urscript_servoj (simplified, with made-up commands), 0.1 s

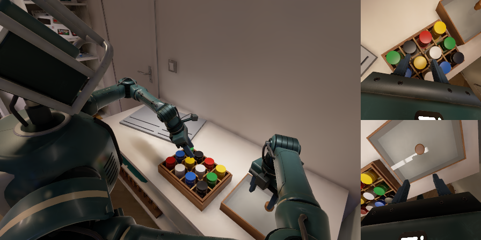R joints 97 41 -101 82 -83 85 -141, 536 -237 992, -1 0 -100, 2 -100 -1, 60. L joints 85 40 -91 120 61 -70 55, 459 70 981, 43 -25 -87, -50 -87 0, 53. Torso joints 420. Base. Camera 127 -414 1500, 42 74 -53, 88 -48 2
right: servoj([1.7009, 0.7083, -1.7570, 1.4225, -1.4476, 1.4902, -2.4657])
right: rq_move(117)
left: servoj([1.4877, 0.6977, -1.5919, 2.0939, 1.0633, -1.2199, 0.9569])
left: rq_move(131)
set_torso([0.420])
set_base([0.000, 0.000, 0.0000])

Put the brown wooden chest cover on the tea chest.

right: servoj([1.6717, 0.6252, -1.7629, 1.2418, -1.4517, 1.4797, -2.4225])
left: servoj([1.5376, 0.8525, -1.5708, 2.1322, 1.2246, -1.2381, 0.8135])
set_torso([0.418])
